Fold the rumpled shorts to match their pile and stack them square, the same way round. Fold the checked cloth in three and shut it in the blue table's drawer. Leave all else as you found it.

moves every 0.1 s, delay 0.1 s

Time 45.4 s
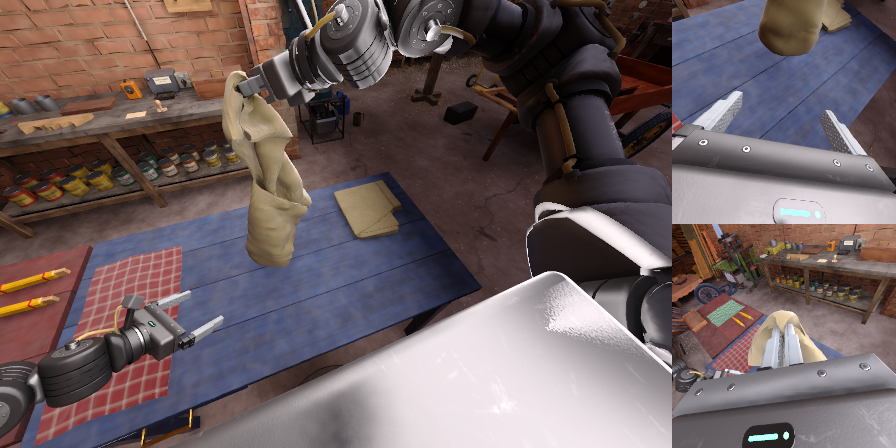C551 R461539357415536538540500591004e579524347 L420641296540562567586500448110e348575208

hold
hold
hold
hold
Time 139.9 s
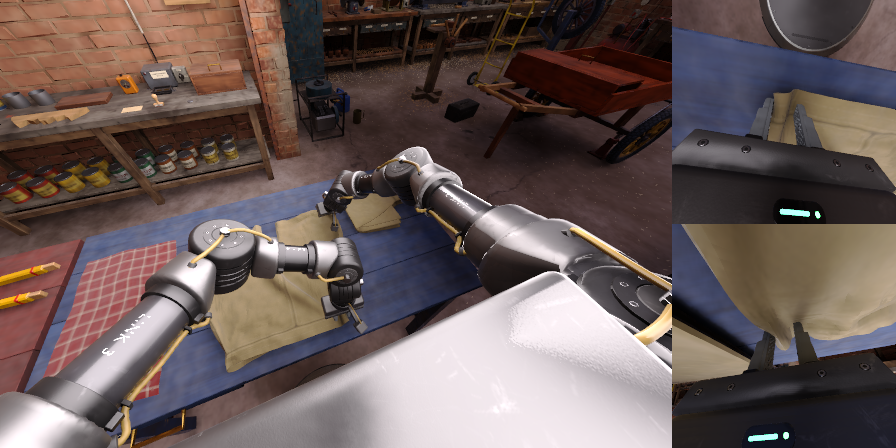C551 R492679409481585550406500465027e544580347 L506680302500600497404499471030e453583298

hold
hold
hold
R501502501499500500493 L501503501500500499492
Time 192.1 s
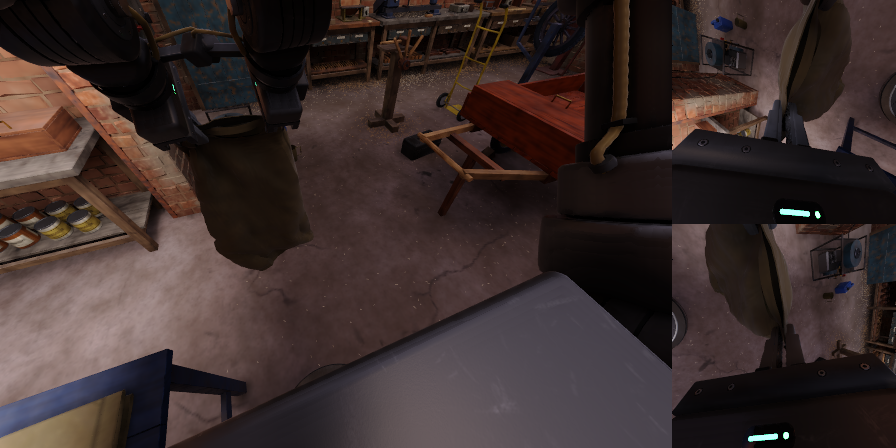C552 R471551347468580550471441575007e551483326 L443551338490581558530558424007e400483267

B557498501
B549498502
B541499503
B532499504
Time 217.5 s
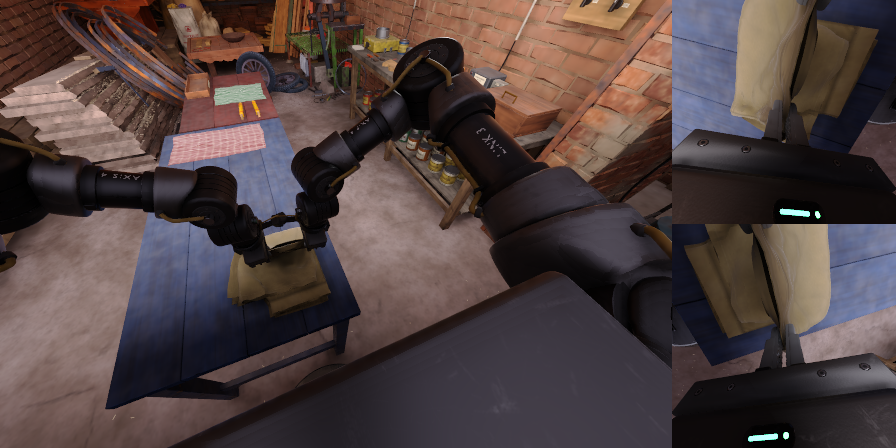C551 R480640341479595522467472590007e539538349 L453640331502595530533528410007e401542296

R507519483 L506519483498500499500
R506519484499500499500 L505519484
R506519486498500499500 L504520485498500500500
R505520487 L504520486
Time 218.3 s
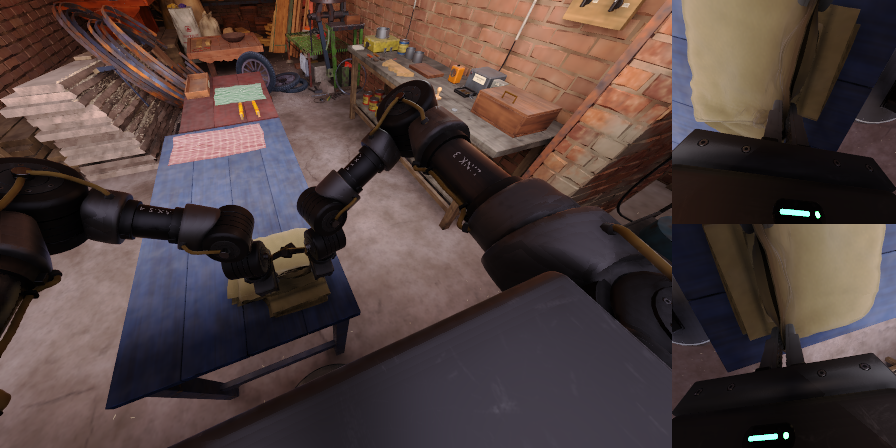C551 R485656329480596518467476591007e535553349 L457656319503596526534524409007e404556298

R503519493499500499500 L502520492
R503516494 L502516494499500500500
R502511496499500500500e506517500 L501511496
R501506498 L500506497
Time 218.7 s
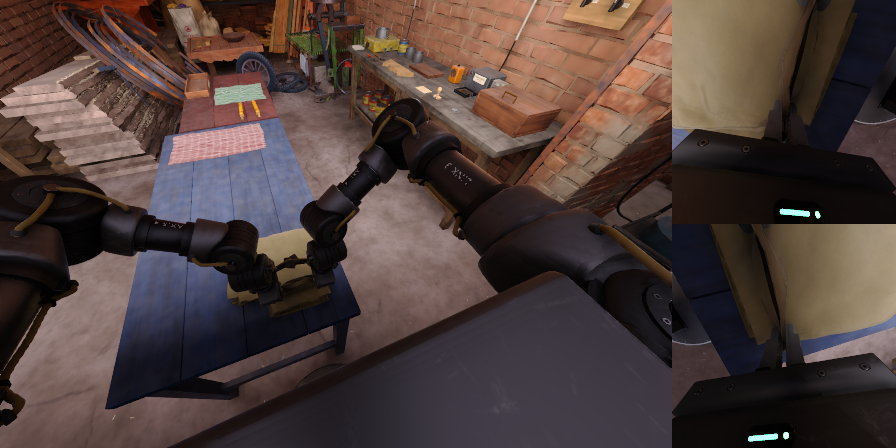C552 R486664326481597517467477591007e535560349 L458664316504597525533522408007e405561298

hold
hold
hold
R501500500 L500501499
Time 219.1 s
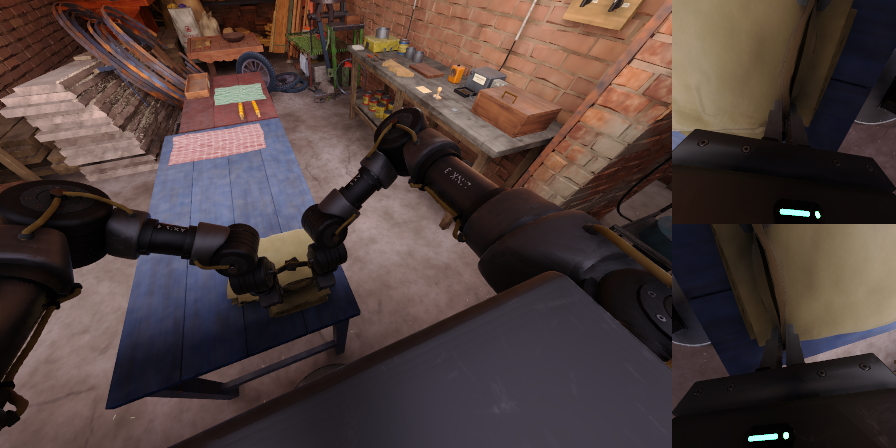C551 R486665326481597517467477592007e536561349 L458664316504597525533522408007e405562298

R502502497 L501503497
R503504494500500500520 L502505494499500500520
R504502491 L503503491
R504500490500500500528 L503500489500500500528
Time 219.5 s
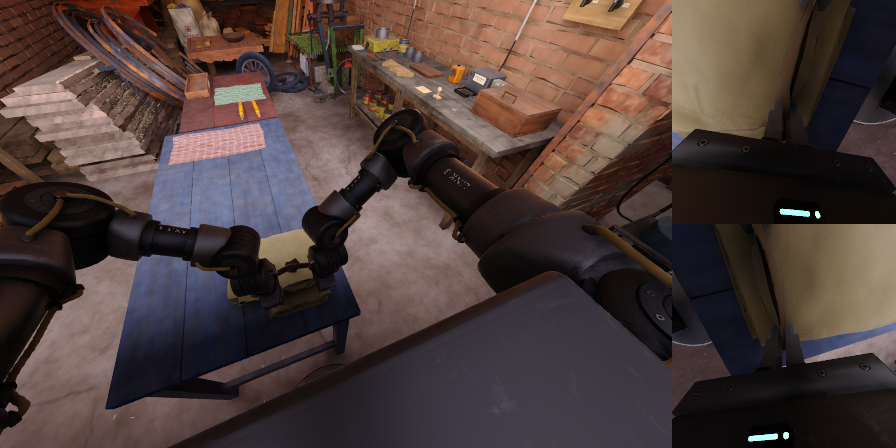C552 R487666324480597517467477592013e535562348 L459666314504597524533522408020e405563297

R504498489 L504498488
R504498489500500499509 L504498488
R504499489 L504499489
R503499489 L503499489500500500504
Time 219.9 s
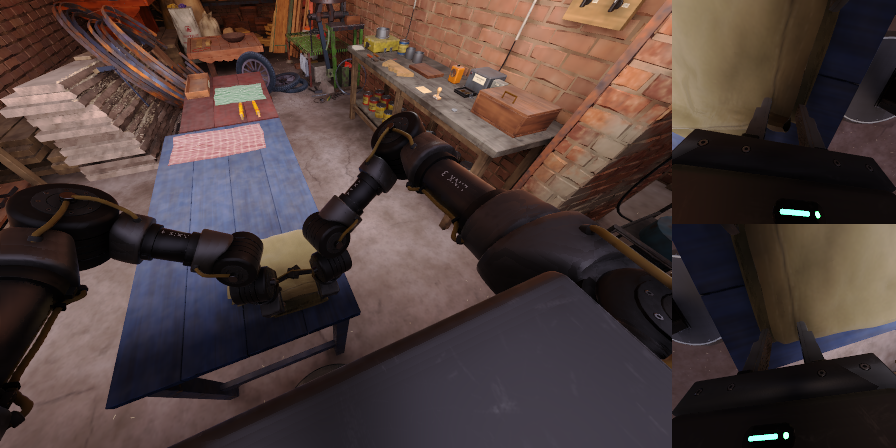C551 R488665319481597517467477591036e533563348 L460665309504597525533522408035e406564298

R504499489 L502499489
R504498490500500500504 L502498490
R504498490 L503497490
R503497490 L503496490500500500503
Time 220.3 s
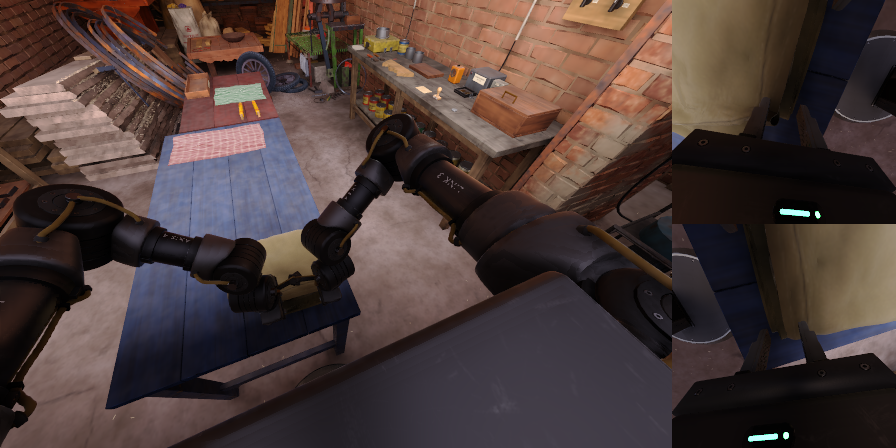C551 R490665315481597517467477592040e531563347 L461664305504597525534522408039e407564298

R503495490 L502495490
R503494491500500500504e492494499 L502494490
R504493491e492493499 L502493490
R503493492e493495499 L502493491
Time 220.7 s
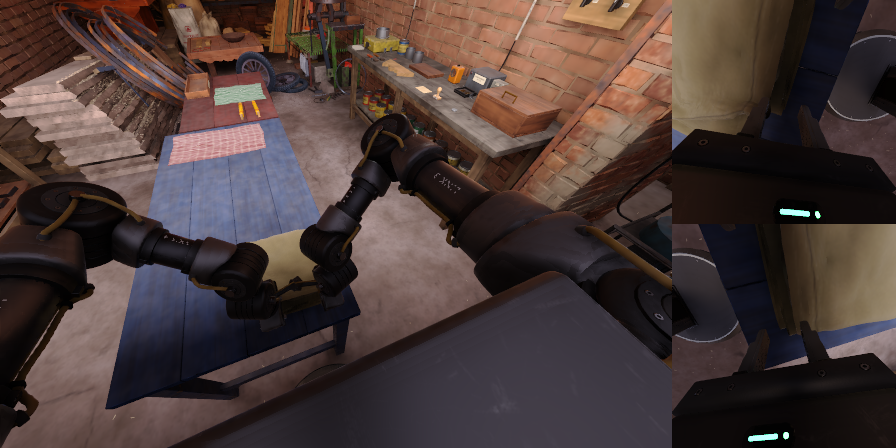C551 R492662311481597517467477592044e528562346 L462662300504597525533522408042e409563299

R502495495e495496499 L501496495
L501498498499500500503
L500500500
hold
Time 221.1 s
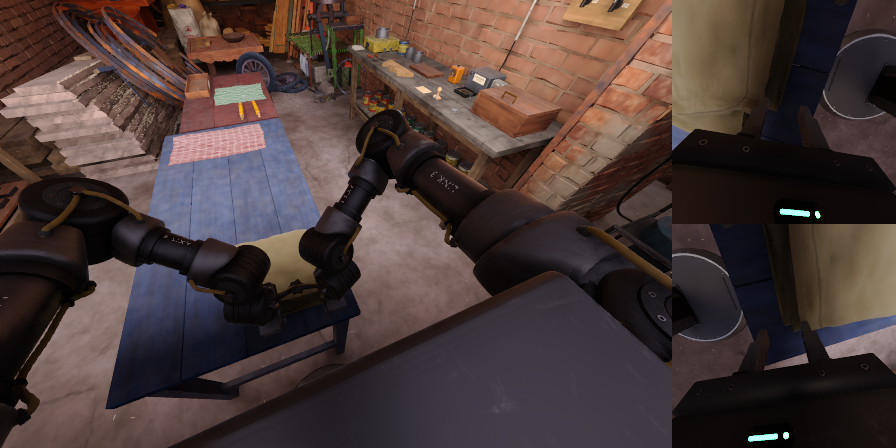C551 R492661310481597517467477592044e527561346 L463661299504597524534521408042e409562299

hold
R500500499
hold
hold
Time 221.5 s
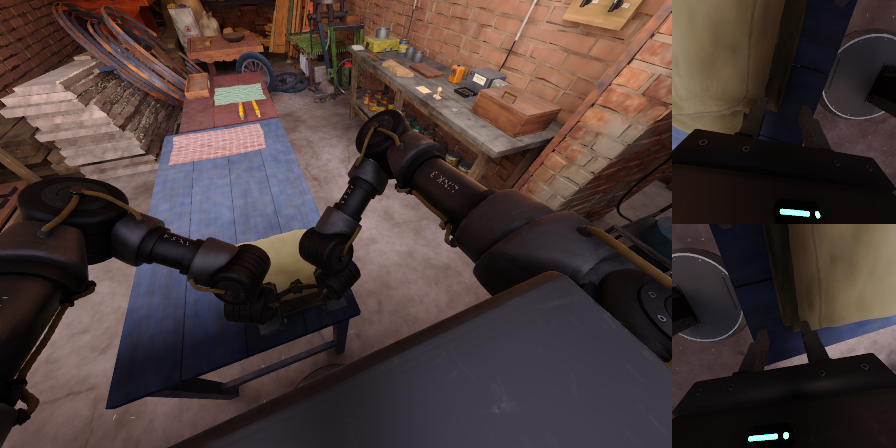C551 R492661310481597517467477592044e526561346 L463661299504597524534521408045e409562299

hold
R501494500 L499494499
R503487500500500500503 L497487499500500500503e502484501
R505480500 L494479498e500477502
R507475501 L492475496500500501505e497475501
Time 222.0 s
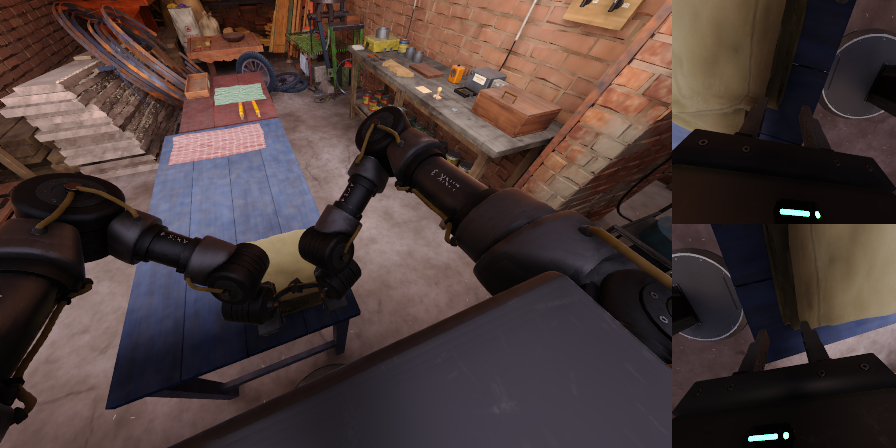C551 R493657310481597517467477592047e526556346 L462657299504597524534521408045e409556300

R510473504 L488473495
R511475506 L486475496
R515480508 L482480495
R516482511500500500503 L480482496
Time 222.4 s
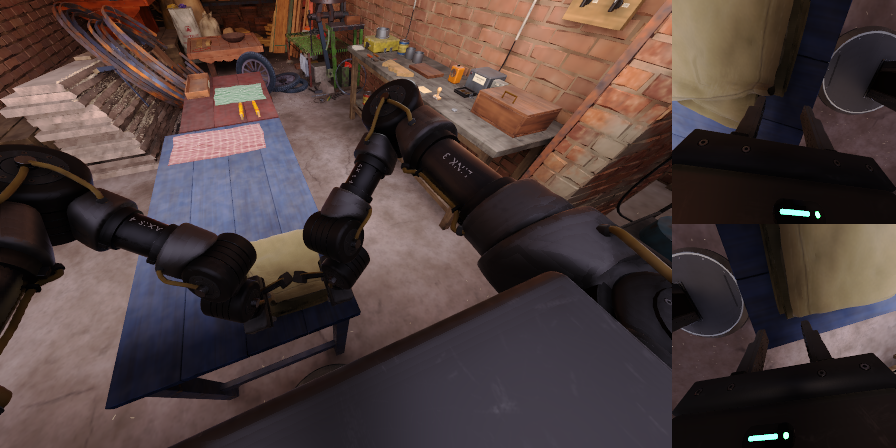C551 R497647311481597517467477592047e531546348 L457647297503597524533522408050e404546298

R519484514 L476484496
R522486515 L473486497
R526487517 L469487498
R528489519e554489506 L467489498
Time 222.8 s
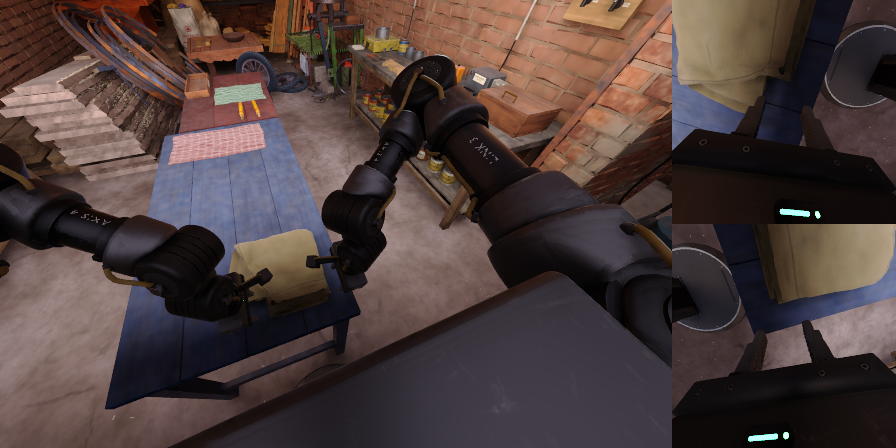C551 R507640318481597517467477592050e547540351 L444639295503597524533522408050e391541291

R528492520e555494503 L467492498
R526495519e552497500 L469495498500500500500
R522498516e544499498 L473497499
R516499511e530499497 L481498500
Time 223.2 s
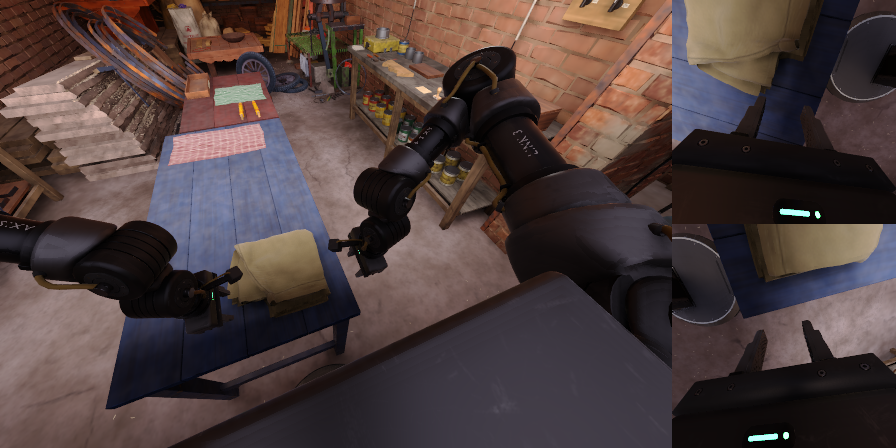C551 R518637326481597517467477591050e568538351 L431637295503597524533521408050e376539279

R509500506500500500500 L489500500
hold
R500499501
L500500500
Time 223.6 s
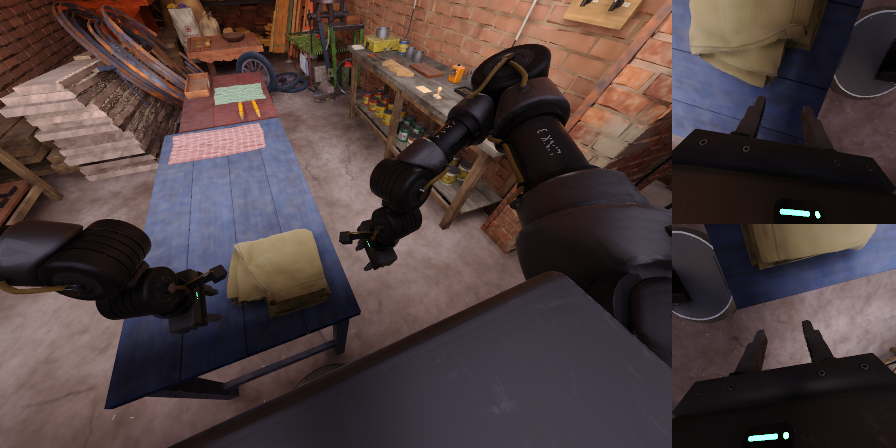C551 R520637328481597517466477591050e573538351 L429636295503597524533522408050e373539277

hold
B500500503
B499500510
B497500518
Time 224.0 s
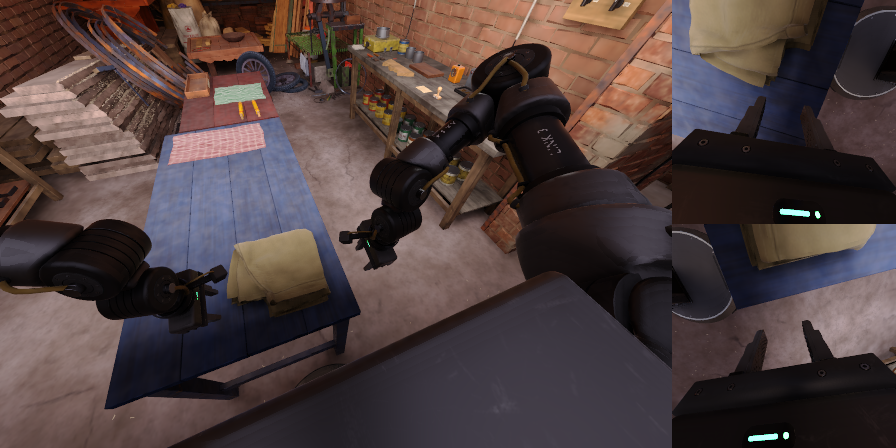C551 R520637328481597517467477591050e572538351 L429636295503597524533522408050e372539276

B496500525
L499499498 B496500531
R499500499 B495500538
B494500544
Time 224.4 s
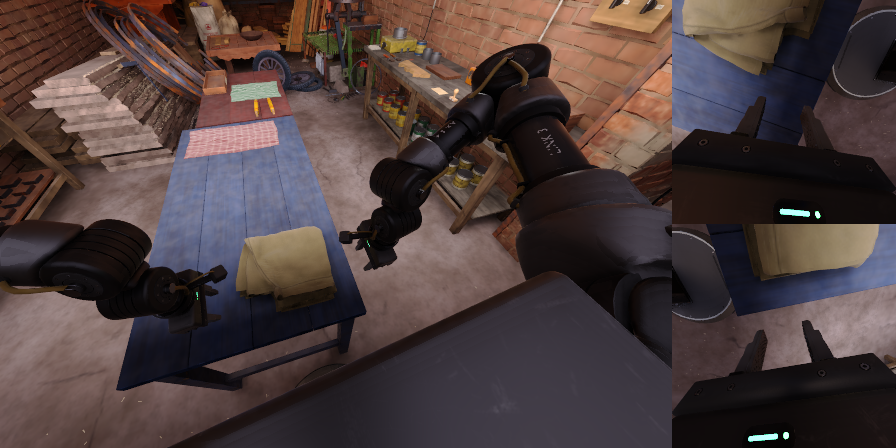C551 R520637328481597517467477591050e573538351 L428636294503597524533522408050e373539277

R499500500 B493500550
B492500556
L499500499 B492500562
B491499566
